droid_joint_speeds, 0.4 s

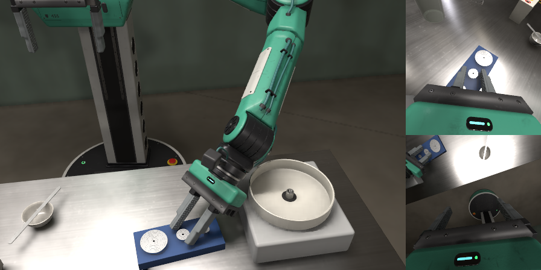R joints 114 2 -99 77 -65 88 -107, 569 106 314, 0 0 -100, 0 -100 0, 110. L joints 76 51 -96 73 125 -32 128, 764 311 36, 48 -57 -66, -75 -66 1, 34. Torso joints 654. Camera 1177 342 589, -78 1 -62, 1 100 0

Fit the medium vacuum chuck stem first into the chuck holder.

[0.00, 0.00, 0.00, 0.00, 0.00, 0.00, 0.00, 0.00, 0.06, 0.03, 0.01, 0.04, -0.02, -0.06, 0.04, 0.46, 0.000]
